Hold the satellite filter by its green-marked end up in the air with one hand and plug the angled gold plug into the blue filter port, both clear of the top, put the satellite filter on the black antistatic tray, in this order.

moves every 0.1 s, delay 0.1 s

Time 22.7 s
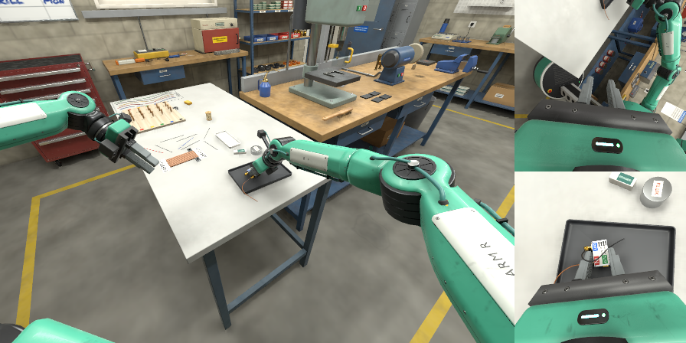C538 R495635414456579543569500572031e567563315 L428588363573565481564424485027e349542288

hold
hold
hold
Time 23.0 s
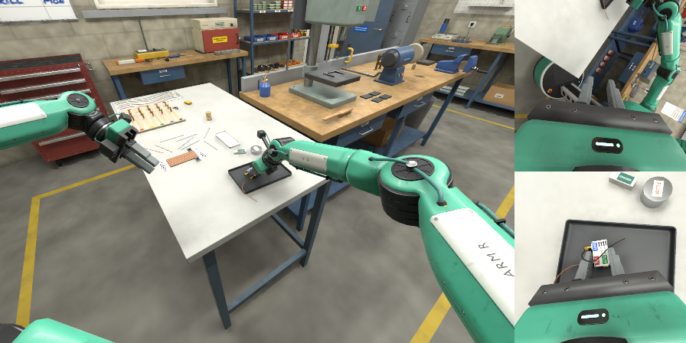C538 R494636414456579543569500572031e566563315 L428588363573565481564424485027e349542289

R501500498
R501501499500500500510
R501500499500500500509
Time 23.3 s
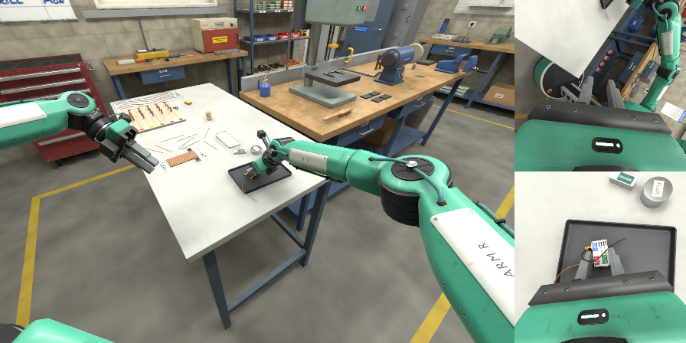C538 R494636414456579543569500572031e566563315 L428588363573565481564424485027e349542289

hold
hold
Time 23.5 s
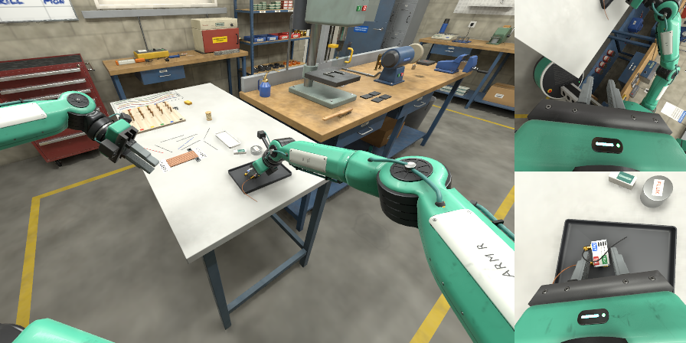C538 R494636414456579543569500572040e566564315 L428588363573565481564424485027e349542289

hold
hold
R501499498
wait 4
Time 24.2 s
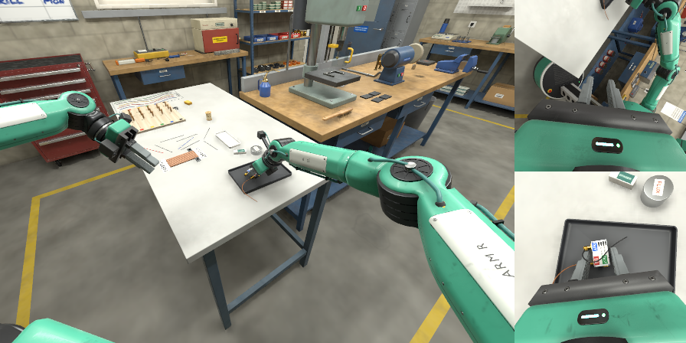C538 R494636414456579543569500572040e566564315 L428588363573565481564424485027e349542289

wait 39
R501497498
R502493496
R504488494
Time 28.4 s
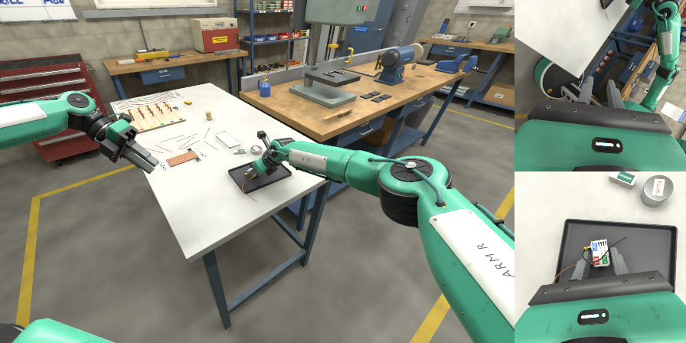C538 R494636414456579543569500572040e566564315 L428588363573565481564424485027e349542289

R506485493
R508482492
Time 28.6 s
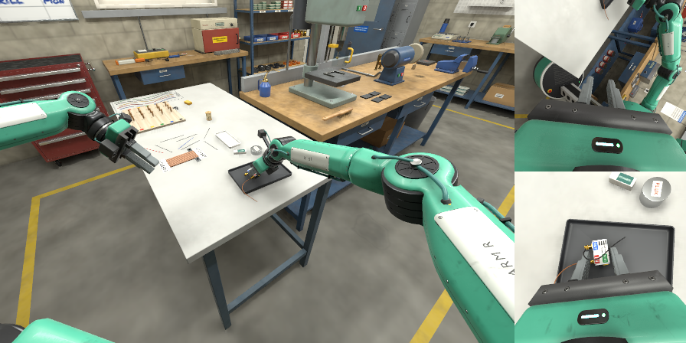C538 R495634413456579543570500572040e568561314 L428588363573565481564424485027e350542288

R510476488
R512469485
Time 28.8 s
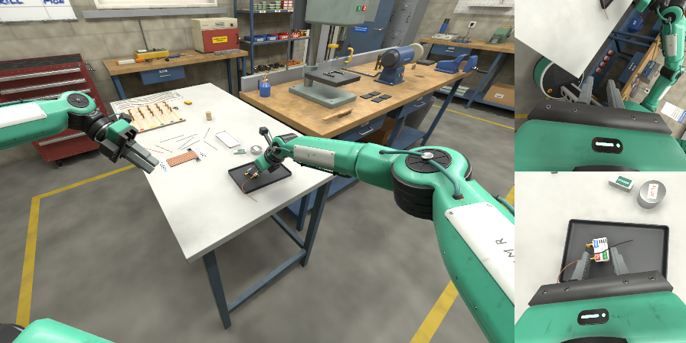C538 R497630412456579543570499572040e571557314 L428588363573565481564424485027e349542289

R513465483e520467493
R513464481
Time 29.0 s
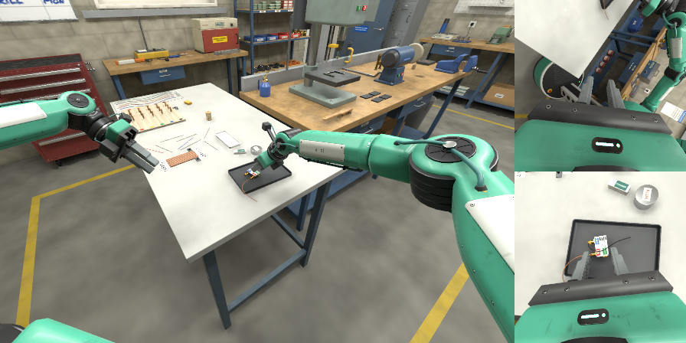C538 R499624409456578543570499572040e576551313 L428588363573565481564424485027e349542288

R511466481
R509470483
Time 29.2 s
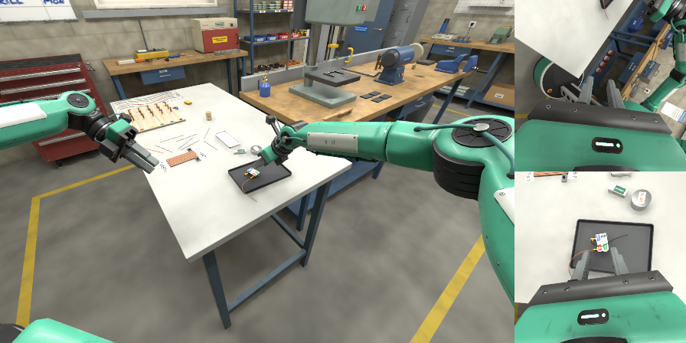C538 R502616405456578544570499572040e581542311 L428588363573565481564424485027e349542289

R507477487
R505484491
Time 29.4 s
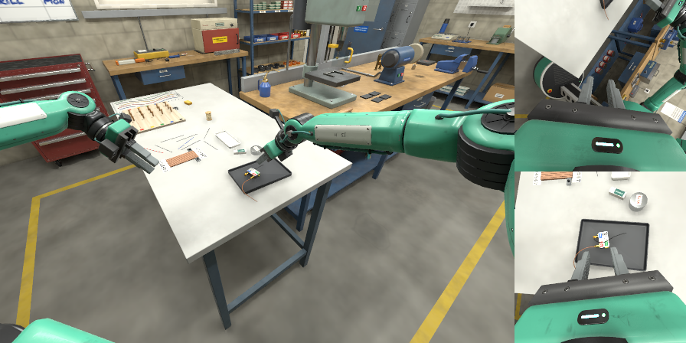C538 R504610401456578544570499572040e585536309 L428588363573565481564424485027e349542289

R503491494
hold
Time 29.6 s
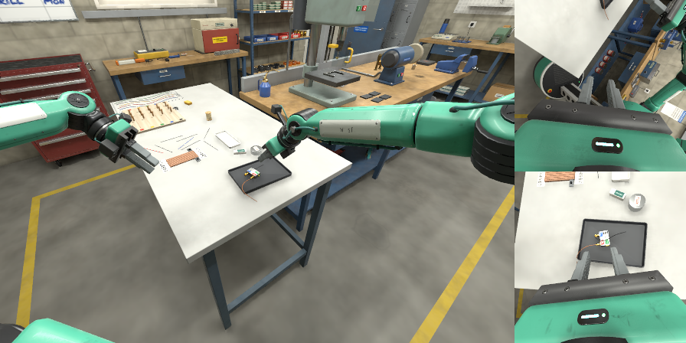C538 R505606400456578543570499572040e587533308 L428588363573565481564424485027e349542289

hold
hold
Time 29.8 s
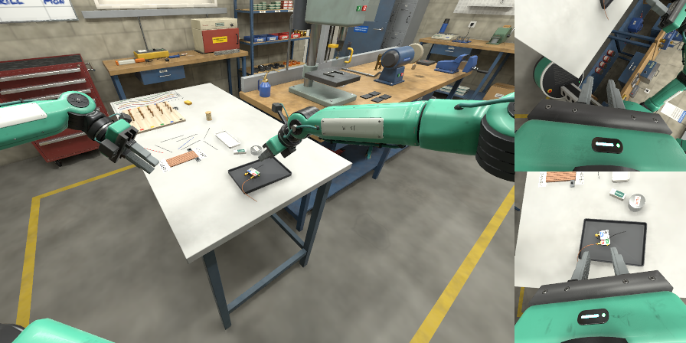C538 R505605399456579543570500572040e587532307 L428588363573565481564424485027e349542289

hold
hold
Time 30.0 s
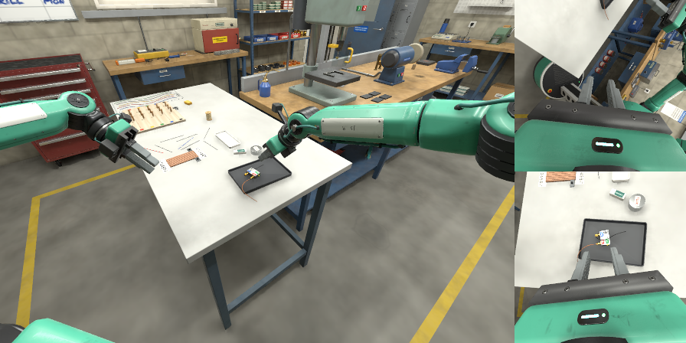C538 R505606399456579543569500572040e587532307 L428588363573565481564424485027e349542289

hold
hold
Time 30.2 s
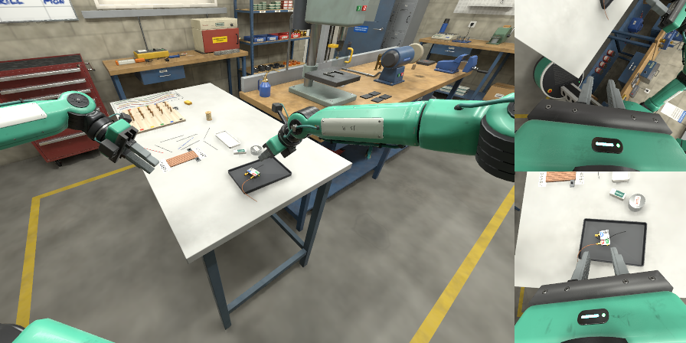C538 R505606399456579543569500572040e587532307 L428588363573565481564424485027e349542289

hold
hold
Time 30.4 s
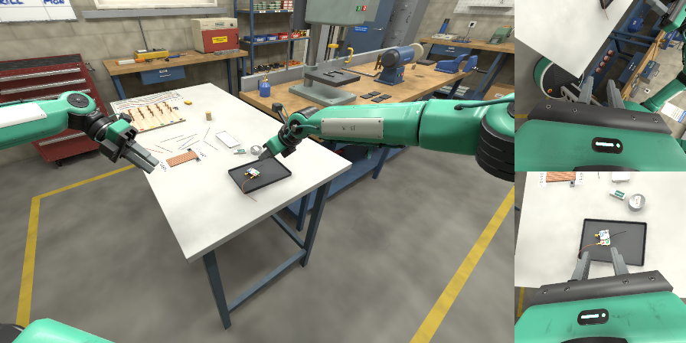C538 R505606399456579543569500572040e587532307 L428588363573565481564424485027e349542289

done
